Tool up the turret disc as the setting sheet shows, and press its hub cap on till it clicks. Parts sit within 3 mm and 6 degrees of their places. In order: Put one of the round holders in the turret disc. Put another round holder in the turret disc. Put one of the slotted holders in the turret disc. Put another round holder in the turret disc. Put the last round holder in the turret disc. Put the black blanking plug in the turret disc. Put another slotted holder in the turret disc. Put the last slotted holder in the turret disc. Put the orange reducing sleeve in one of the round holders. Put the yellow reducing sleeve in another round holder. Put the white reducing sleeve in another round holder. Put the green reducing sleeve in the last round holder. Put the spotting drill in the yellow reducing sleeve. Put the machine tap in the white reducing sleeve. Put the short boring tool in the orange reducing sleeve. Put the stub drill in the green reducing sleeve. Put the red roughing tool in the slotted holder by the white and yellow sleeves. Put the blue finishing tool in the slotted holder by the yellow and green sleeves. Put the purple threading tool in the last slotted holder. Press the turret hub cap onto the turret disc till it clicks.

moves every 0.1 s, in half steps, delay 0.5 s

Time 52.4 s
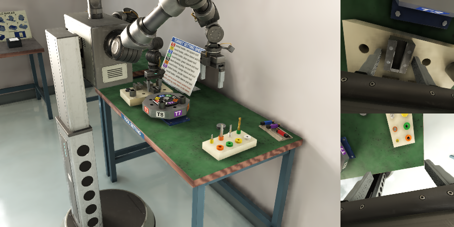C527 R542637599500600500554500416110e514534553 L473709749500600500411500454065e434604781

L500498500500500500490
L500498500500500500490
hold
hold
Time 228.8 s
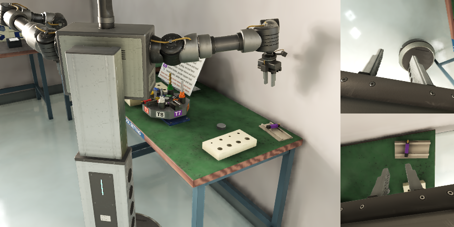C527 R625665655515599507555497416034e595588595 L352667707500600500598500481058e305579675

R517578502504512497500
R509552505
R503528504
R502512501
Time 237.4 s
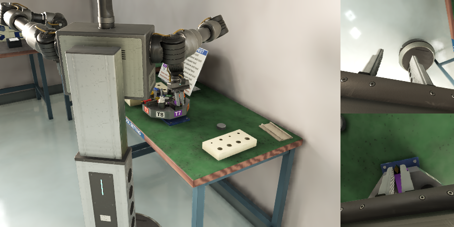C527 R511696666511598483415500448014e553593669 L352667707500600500598500481058e305579675

hold
R500500500500500500514
hold
hold
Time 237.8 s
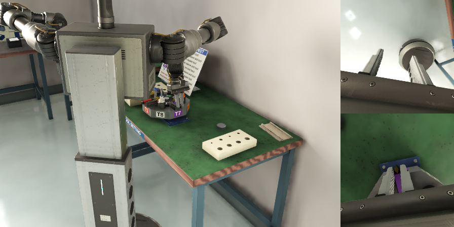C527 R511698666511598483415500448014e552595669 L352667707500600500598500481058e305579675

hold
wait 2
R499492502
R498476504
R502460505502500501540
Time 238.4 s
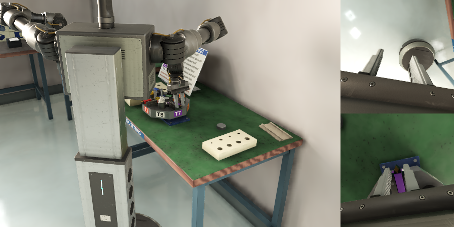C527 R511698667511598482415500448029e552595669 L352667707500600500598500481058e305579675

R512448504
R539456495504500502500
R576480484505500503500e576476438
R607508473508500506500e597498411
R624526466510500507500
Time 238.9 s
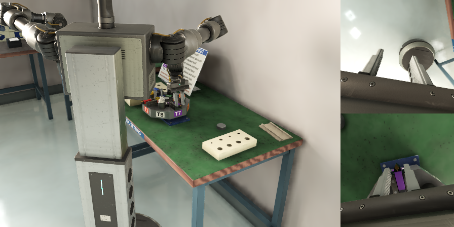C527 R511695667511598483415500448028e552594669 L352667707500600500598500481058e305579675

R626534462511500508500e612540365
R629538462512500507500e604548349
R623540463513500505500e584546350
R620544466512500504500e563544355 Le498502499
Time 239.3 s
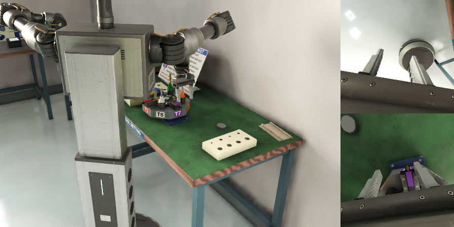C527 R520688666509599486415500448068e560587663 L351668707500600500598500481058e305579675

R602552470509500505500
R577558478507500504500
R547556488
R521544495
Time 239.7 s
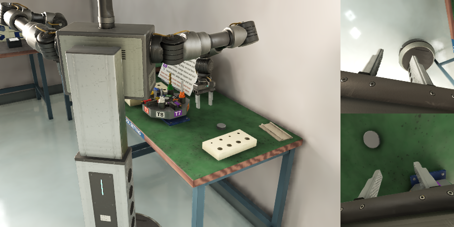C527 R546695659503600493415499448068e583593637 L352667707500600500598500481058e305579675

R504528500
R497512501
hold
hold
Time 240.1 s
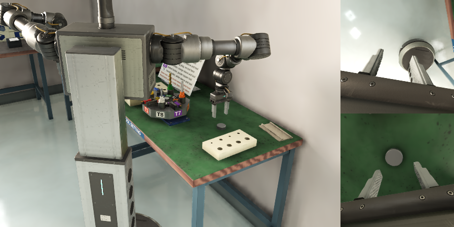C527 R564706653500600499415500448068e592601614 L352667707500600500598500481058e305579675

hold
R500514500
R500528500
R499542497e497526505
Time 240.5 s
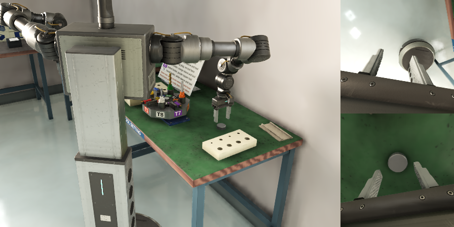C527 R566711653500600499415500448068e592604613 L352667707500600500598500481058e305579675

R499546497
R499538497502500501500
R500524500
hold
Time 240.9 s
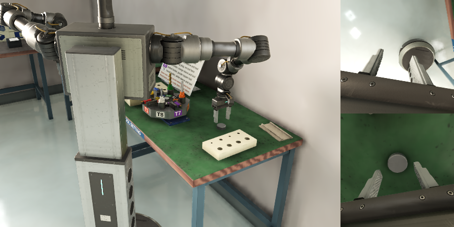C527 R566712653500600499415500448068e592604613 L352667707500600500598500481058e305579675

hold
R500500500
R500500500500500500460
R500500500500500500460
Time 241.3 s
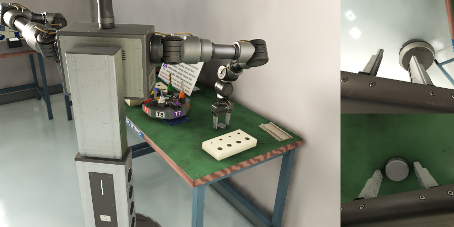C527 R566721653500600500415500448068e591609615 L352667707500600500598500481058e305579675

R500500500500500500460
R500500500500500500460
R500500500500500500460
R500500500500500500490
R500500500500500500490
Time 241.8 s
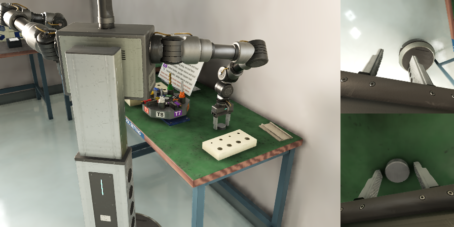C527 R566721653500600500415500448068e591609615 L352667707500600500598500481058e305579675

R500500500500500500490
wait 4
R500484500
R497466501
R493432505
R485406508
R467386519
R451380528
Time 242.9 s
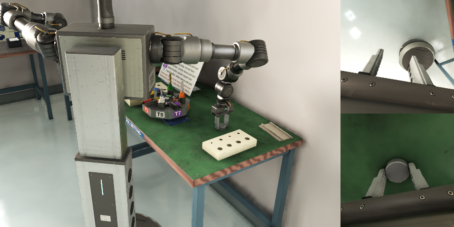C527 R566721653500600500415500448048e591610615 L352667707500600500598500481058e305579675

R433382541e487450554 Le498500499
R421394551e478442576
R408406558e460434601
R402414561e447420610
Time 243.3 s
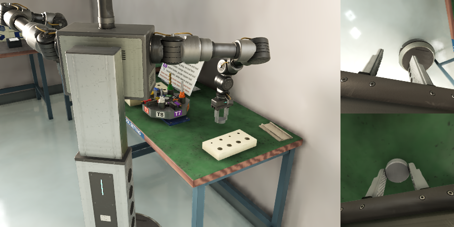C527 R564709654500600501415500448048e592605612 L352667707500600500598500481058e305579675

R397424563e435416610
R394430564e427428604
R390440567e416436600
R388450567e404436596
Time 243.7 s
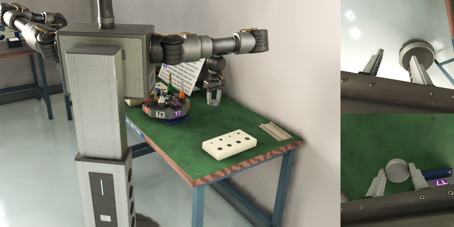C527 R552687661500600501415500448048e590595620 L352667707500600500598500481058e305579675

R384466570e397448593
R382484573e394472589
R388522570
R399558562
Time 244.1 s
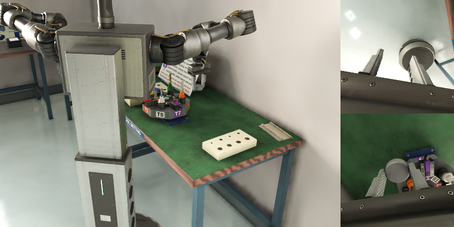C527 R529669675500600500415500448048e574577646 L352667707500600500598500481058e305579675

R426592547
R452610531
R478606516
R493590505
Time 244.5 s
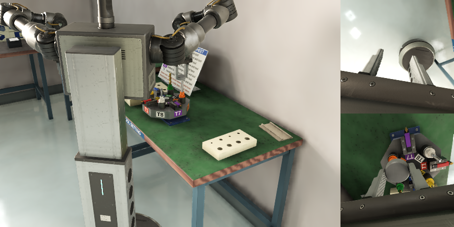C527 R509664687500600500415500448048e558570660 L352667707500600500598500481058e305579675

R500562500
R501538498
R500518500
hold
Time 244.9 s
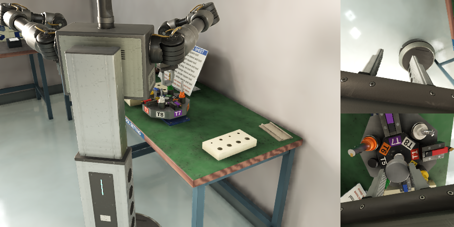C527 R493679697500600499415500448048e541581674 L352668707500600500598500481058e305579675

hold
hold
hold
hold
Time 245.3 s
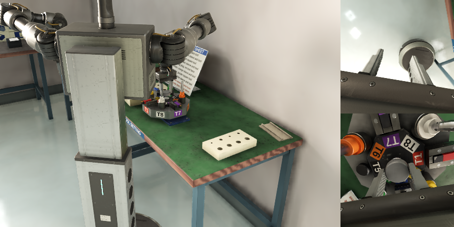C527 R492693698500600500415500448048e539592676 L352667707500600500598500481058e305579675

R501500498
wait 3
R503508499
R503516499
R503520499
R501518498
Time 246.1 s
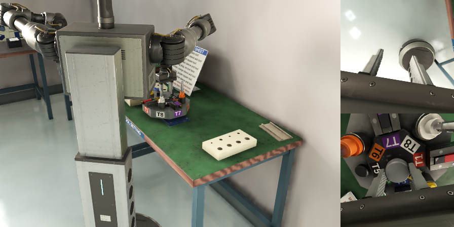C527 R492694698500600500415500448048e539593676 L352667707500600500598500481058e305579675

R501516498
R501516498
R501516498
R501516498
R501516498
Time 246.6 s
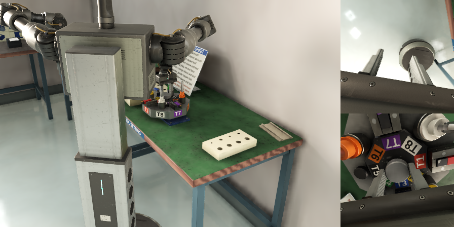C527 R492697698500600500415500448048e539595676 L352667707500600500598500481058e305579675

R503522499
R503526499
R503528499
hold
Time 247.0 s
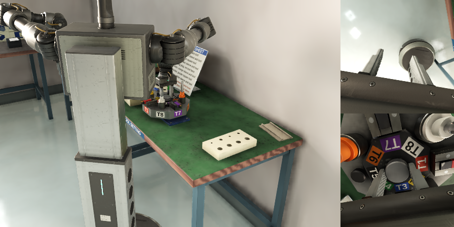C527 R492699698500600500415500448048e539597677 L352667707500600500598500481058e305579675

hold
R503518499
R503508499
R503500499
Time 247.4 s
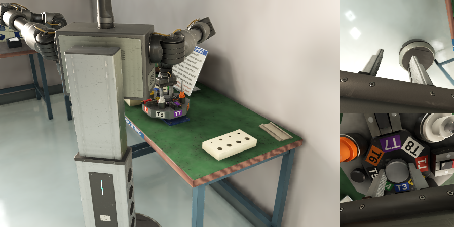C527 R492700698500600500415500448048e539597677 L352667706500600500598500481058e305579675

R501496498
hold
hold
hold
hold
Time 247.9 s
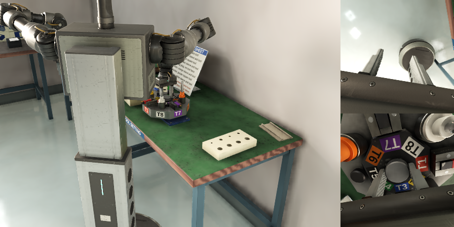C527 R492700698500600500415500448048e539597677 L352668707500600500598500481058e305579675

R501498498
R501500498500500500514
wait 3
R500498500
R500484500
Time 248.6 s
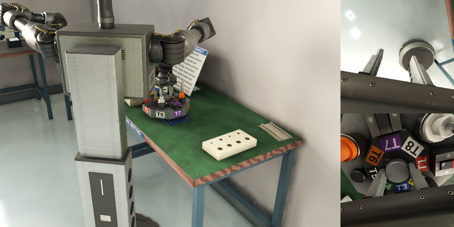C527 R492700698500600500415500448048e539597677 L352667707500600500598500481058e305579675

R500466500500500500540
R502436496500500500540
R500410487500500500533
R501388473
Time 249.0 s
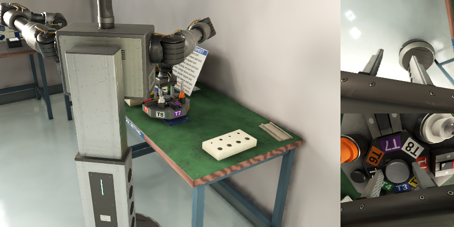C527 R492700697500600500415500448062e539597676 L352667707500600500598500481058e305579675

R503382456
R506386433
R507398413498500499500e527418462
R508418400e525428461
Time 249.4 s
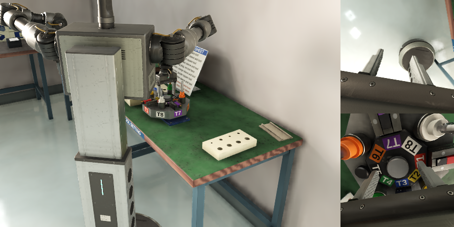C527 R492693697500600500415500448090e540593676 L352667707500600500598500481058e305579675

R507434397e521440464
R506450406e519454469
R503460425e513462475
R503474447e507474483
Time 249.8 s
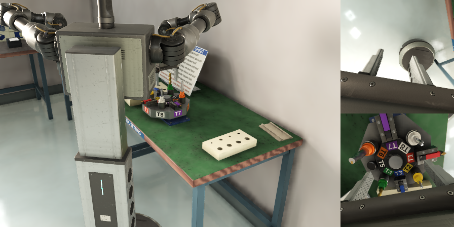C527 R493671689500600501415500448109e546577671 L352667707500600500598500481058e305579675

R502484467e504482488
hold
hold
hold
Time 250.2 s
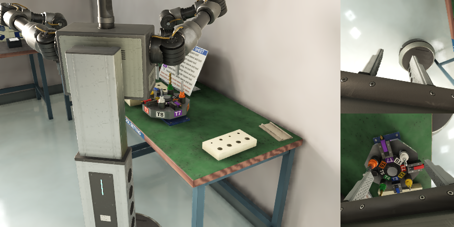C527 R494656670500600501415501448109e550564663 L352667707500600500598500481058e305579675

hold
hold
hold
hold
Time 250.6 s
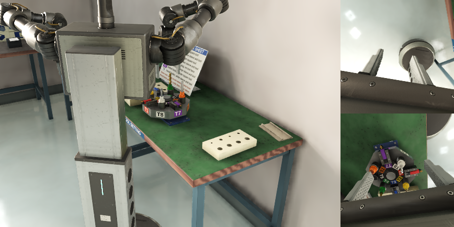C527 R495652663500600500415500448109e551560661 L352667707500600500598500481058e305579675

hold
hold
hold
hold
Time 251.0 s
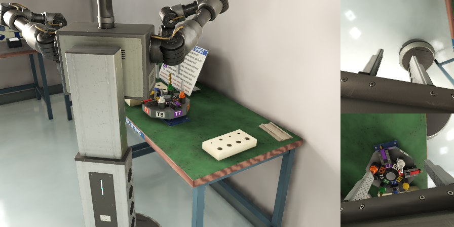C527 R495653663500600500415500448109e551560661 L352667707500600500598500481058e305579675

hold
hold
hold
hold
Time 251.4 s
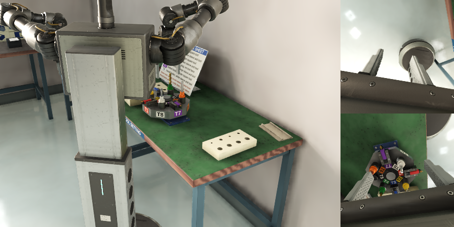C527 R495653663500600500415500448109e551560661 L352667707500600500598500481058e305579675

done
